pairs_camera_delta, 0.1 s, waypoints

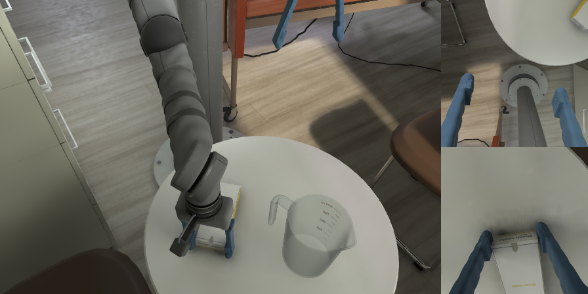R -22 209 738, 5 68 73, -97 -15 21, 68. L 192 -239 754, 0 67 74, -98 14 -12, 124. Camera 1385, 0 -67 -74

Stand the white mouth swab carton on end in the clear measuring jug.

R: position x=+0 y=-3 z=-1 rotation rx=-0.2 ry=-0.3 rz=-0.4 grip=-4 | L: position x=+0 y=+0 z=+0
